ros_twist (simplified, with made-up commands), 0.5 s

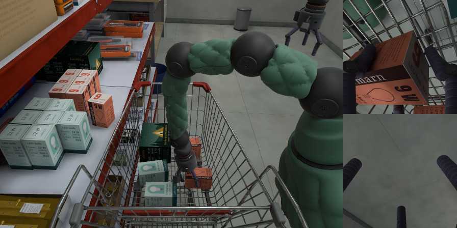R 492 55 1091, 0 0 -100, 0 100 0, 102. L 236 447 592, 1 -26 -97, -4 96 -26, 73. Camera -471 515 1474, 80 3 -60, 6 -100 2

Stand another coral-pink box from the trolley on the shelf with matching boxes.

right_twist: {linear: {x: 0.000, y: 0.000, z: 0.000}, angular: {x: 0.00, y: 0.00, z: 0.00}}
right_gripper: {position: 0.102}
left_twist: {linear: {x: 0.013, y: 0.017, z: 0.068}, angular: {x: 0.00, y: 0.00, z: -0.01}}
left_gripper: {position: 0.071}
